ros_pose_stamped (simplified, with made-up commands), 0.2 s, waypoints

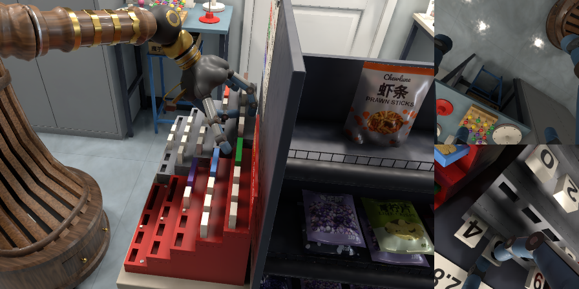R 889 -25 183, 60 11 -79, -19 98 0, 195, tips 0 -142 158, -10 0 160, 0 140 160, -45 0 179. L 426 614 403, 0 0 -100, 0 -100 0, 195, tips 0 110 179, 110 0 179, 0 -110 179, -110 0 179. Camera 1040 -727 665, -21 75 -62, 96 29 4
right_pose: {position: {x: 0.8885, y: -0.0253, z: 0.1826}, orientation: {x: -0.091, y: 0.943, z: 0.029, w: 0.319}}
right_gripper: {position: 0.1954}
right_thumb: {thumb_x: 0.0000, thumb_y: -0.1415, thumb_z: 0.1579}
right_index: {index_x: -0.0102, index_y: 0.0000, index_z: 0.1600}
right_middle: {middle_x: 0.0000, middle_y: 0.1403, middle_z: 0.1604}
right_ring: {ring_x: -0.0447, ring_y: -0.0001, ring_z: 0.1791}
left_pose: {position: {x: 0.4262, y: 0.6140, z: 0.4031}, orientation: {x: 1.000, y: 0.000, z: -0.001, w: 0.000}}
left_gripper: {position: 0.1954}
left_thumb: {thumb_x: 0.0000, thumb_y: 0.1098, thumb_z: 0.1788}
left_index: {index_x: 0.1098, index_y: 0.0000, index_z: 0.1788}
left_middle: {middle_x: 0.0000, middle_y: -0.1098, middle_z: 0.1788}
left_ring: {ring_x: -0.1099, ring_y: 0.0000, ring_z: 0.1788}

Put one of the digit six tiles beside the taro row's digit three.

right_pose: {position: {x: 0.8885, y: -0.0253, z: 0.1825}, orientation: {x: -0.091, y: 0.943, z: 0.029, w: 0.319}}
right_thumb: {thumb_x: 0.0000, thumb_y: -0.1417, thumb_z: 0.1576}
right_index: {index_x: -0.0106, index_y: 0.0000, index_z: 0.1598}
right_middle: {middle_x: 0.0000, middle_y: 0.1400, middle_z: 0.1607}
right_ring: {ring_x: -0.0407, ring_y: -0.0001, ring_z: 0.1801}
left_pose: {position: {x: 0.4263, y: 0.6139, z: 0.4031}, orientation: {x: 1.000, y: 0.000, z: -0.001, w: 0.000}}
